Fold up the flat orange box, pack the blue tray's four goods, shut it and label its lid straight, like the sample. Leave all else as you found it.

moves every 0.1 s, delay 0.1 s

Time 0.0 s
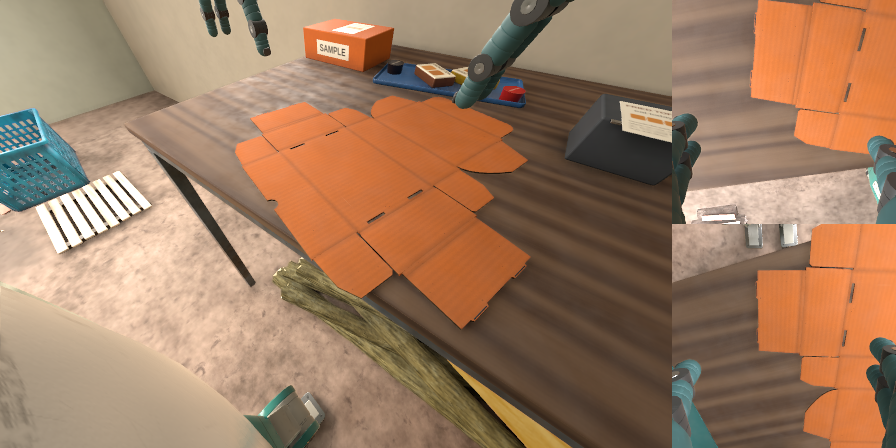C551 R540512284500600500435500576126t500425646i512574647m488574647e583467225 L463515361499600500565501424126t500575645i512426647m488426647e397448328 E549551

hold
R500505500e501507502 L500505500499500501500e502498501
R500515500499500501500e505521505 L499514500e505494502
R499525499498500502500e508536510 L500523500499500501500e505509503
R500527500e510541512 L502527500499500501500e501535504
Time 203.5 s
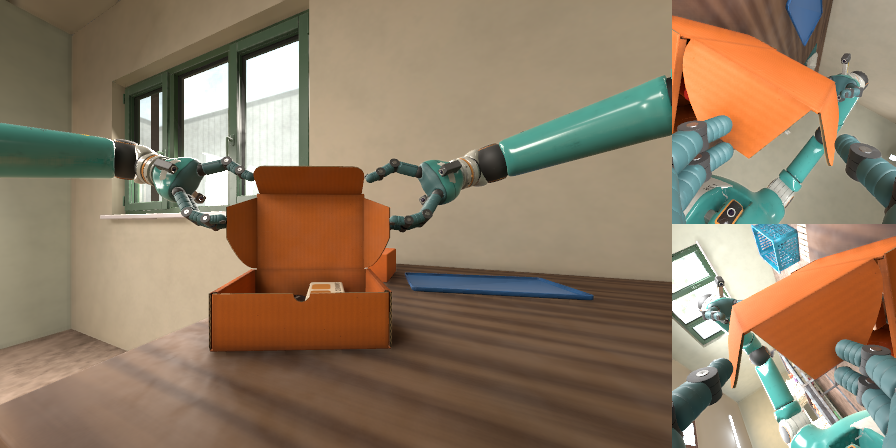C500 R521486347406531484535586462079t500451646i512547646m488548646e606459288 L454484347594532488534414538079t500549645i512452647m488452647e385478282 E500500

R491502499488499499500 L509502500487500499500
R489502498489500499500 L511502499489500499500e506499505
R485501497492500500500i500501501 L515501498492500500500
R484500496500500501500 L517499497500500500500
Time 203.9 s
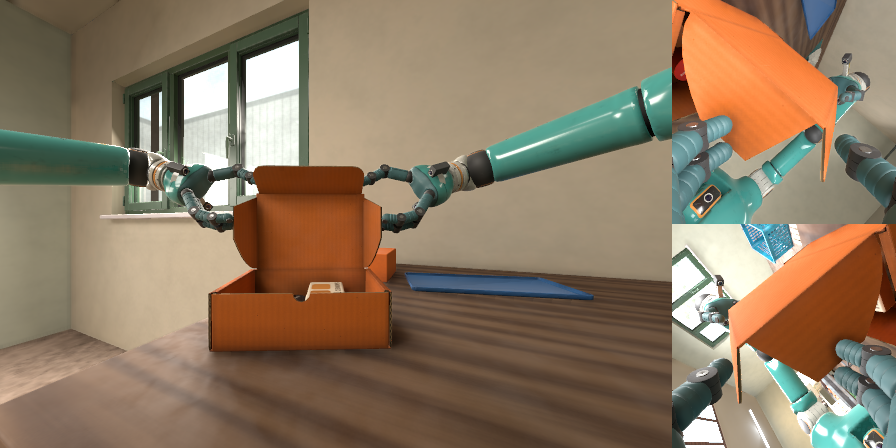C500 R518486347407529479536578449079t500451646i512548646m488548646e601460291 L457485347594529483533422552080t500549645i512452647m488451646e388478284 E500500

R485500495507500500500 L515499495507500500500
R490500493509500500500e504493497 L510500494509499500500
R495501492509500501500i500499500 L505501492509500500500
R498503489510500501500i500498500 L502504488510500500500i500502500
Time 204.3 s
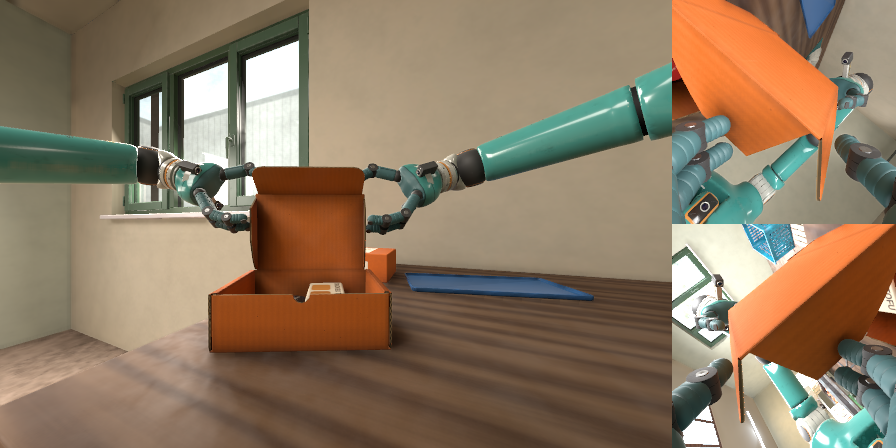C500 R512487344407530480536580452080t500451646i512550647m488548646e601459291 L464485345594530485533420549080t500549645i512451647m488452647e387479283 E500500

R500506486513500500500 L501506485512500500500
R500507484514500501500 L501507484514500500500
R501507484514500501500i500498500 L500507484515500499500
R501508485514500501500 L500508485515500499500
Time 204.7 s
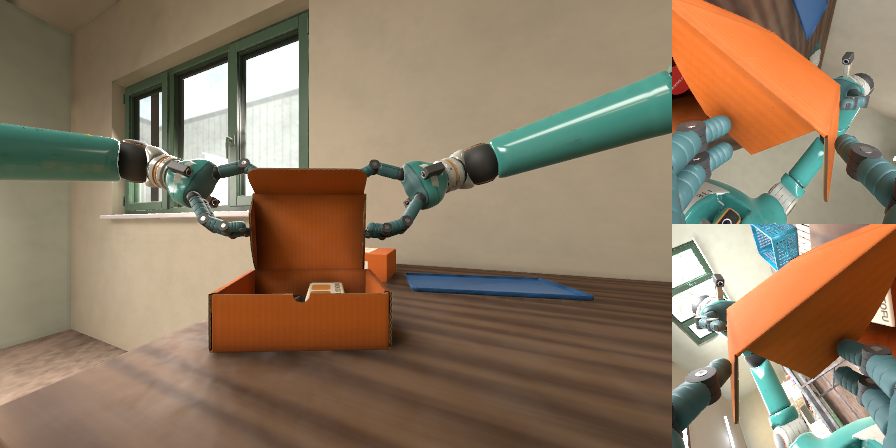C500 R511489339406532485535588468080t500451646i512549647m488548646e608458286 L465487339594533490534412534080t500549645i512452646m488452647e381479277 E500500

R501509485515500500500 L500509486515500500500
R501510485516500500500 L500509486515500500500
R500510486516500501500t500502500 L499509486515500500500
R500512487516500501500 L499511487516500500500
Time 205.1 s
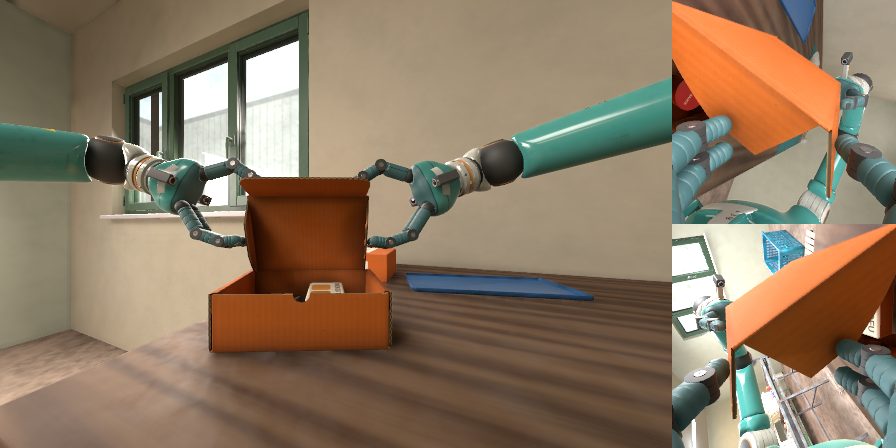C500 R512492333406534493535593488081t500450645i512548647m488548646e614459281 L465491333594534498534407514080t500549645i512452646m488452647e375481269 E500500

R501512488515499501500i500499500 L500512488516500500500e490500484
R501513488515499500500e510504490 L500513488516500500500
R501514488515500499500t500503500e509501490 L500513488515500501500
R503515487512501493500 L498514487511499507500
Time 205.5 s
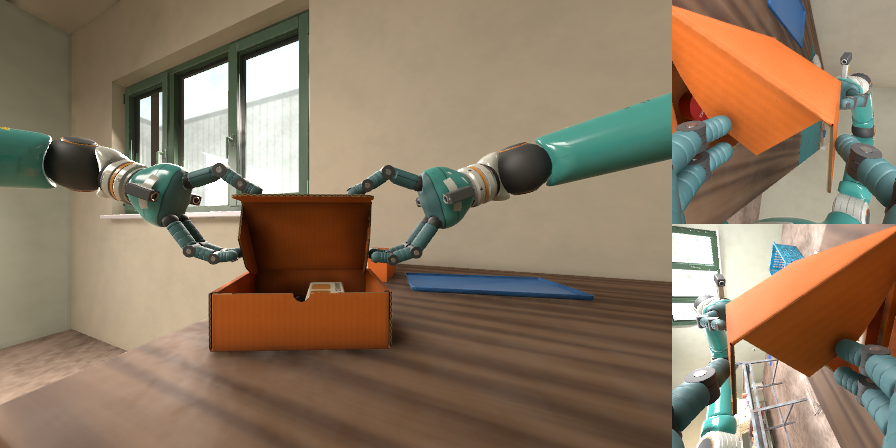C500 R512497328406534500534594508081t500450645i512548647m488548646e619462276 L464495329594535505535406494080t500549645i512452646m488452647e370481261 E500500

R505516486508503486500 L496515486506498514500
R506516485504504482500 L495516484502497518500
R506517485501504482500t500503500 L495516484500496518500
R507516487500504482500 L494516486500496518500
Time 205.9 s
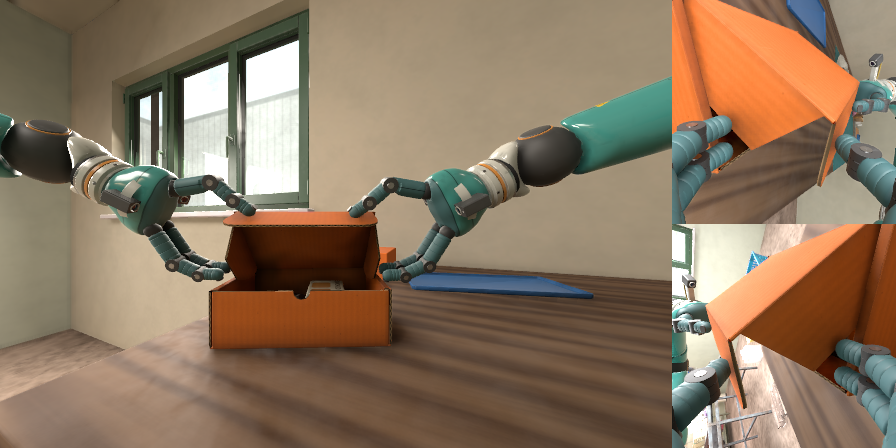C500 R514504322414549510550584521080t500450645i512548647m488548646e621453272 L463502322586550513551416482080t500549645i512452647m488452647e366473256 E500500

R507514489500504482500i500501500 L494514488500496518500
R506507493500504482500t500504500e482462502 L494507492499496517500i500499500
R505501496500504484500e481462501 L494500496499497515500i500504500m500504500
R504499499500503490500 L492494502499498509500i500505500m500510500
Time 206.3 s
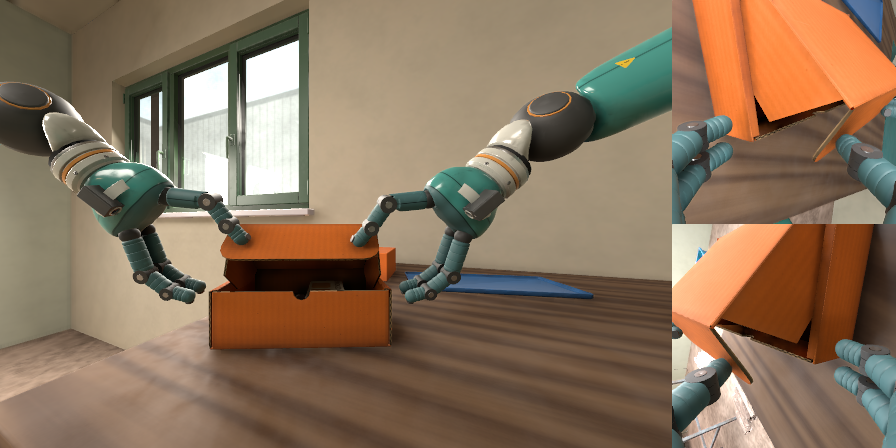C500 R517510317430570514571568518080t500450645i512548647m488548646e616440271 L460508317569570518572432486080t500550645i512452647m488452647e366465254 E500500

R502499502500501497500 L489490506498500501500i500505500m500505500
R501490509499499504500 L482482513497501496500i500505500m500505500
R500478516498498509500 L477478520496501494500i500505500m500504500
R500472521498498508500 L484484531494501495500t500497500i500502500m500502500
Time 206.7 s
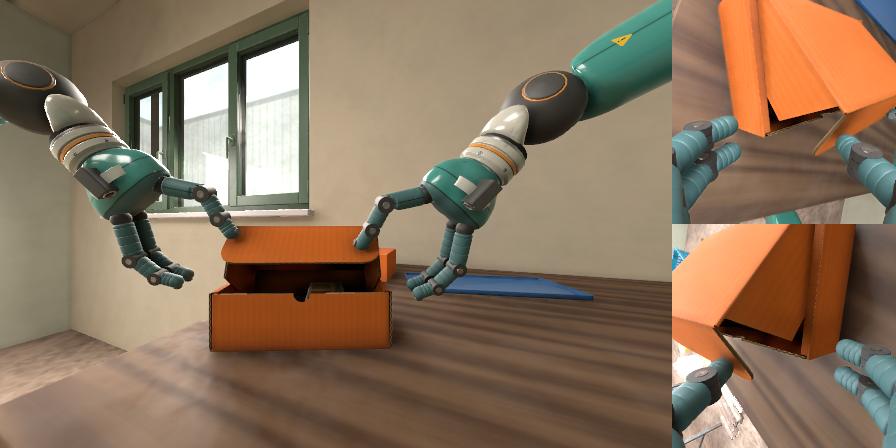C500 R518508318434574515575564516079t500452645i512548647m488548646e614436271 L454504319566574517575435489074t500549645i512458647m488458647e367463254 E500500

R500472522t500501500i500496500m500495500 L494493540493501497500t500488499i500507499m500508499
R499476514499500502500t500500501i500490500 L500498546493500498500t500494500i500502500m500501500e522519542
R499479504499500502500t500500501i500495500m500495500 L502500548493500499500t500495500e528514544
R498472498498500503500t500499500i500495500m500495500 L506507548493499500500
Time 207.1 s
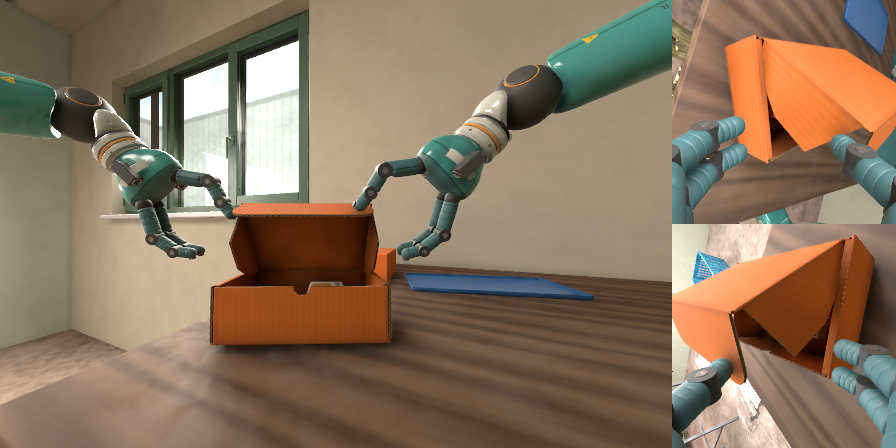C500 R518497325429569513570569516076t500451645i512544647m488545646e616438271 L450499335571570509571430494065t500546645i512463646m488464646e372469266 E500500

R497463497497500503500i500496500m500495501 L511513547495499501500t500492500i500505500m500505500
R496457496497499504500t500506499i500495499m500496500 L515518544497499502500t500491500m500506499
R494457495497499504500t500504500i500498500e497489495 L520520540t500491500i500506499m500507499
R486466495497499503500t500506500e492487500 L529519531499499502500t500495500i500497500m500496500
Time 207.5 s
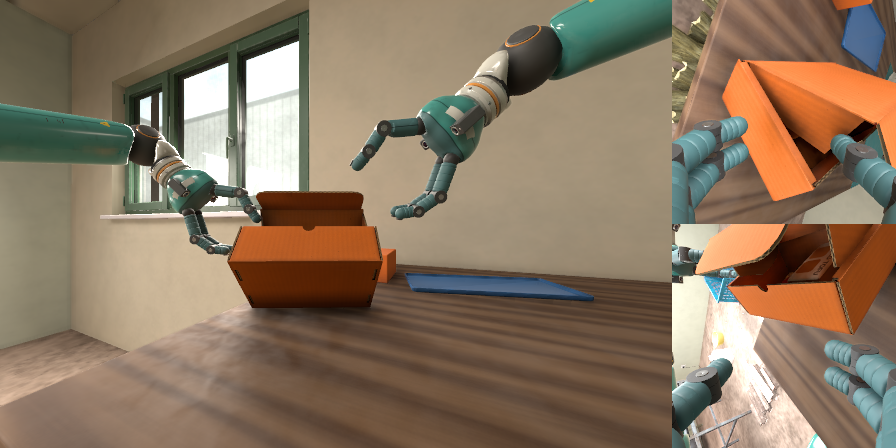C500 R517482324426566510567573514070t500452645i512538647m488539647e616436269 L453501354572569503569428499061t500544645i512465646m488466646e387475283 E500500

R475478495498499502500t500505500e486488508 L535515521t500498501
R464491496t500505500e480489515 L540515511
R457500497500500501500t500504500i500496500m500496500e474488518 L544512504i500497500
R455504497t500512499i500490499m500490499 L549512500t500501500m500499501
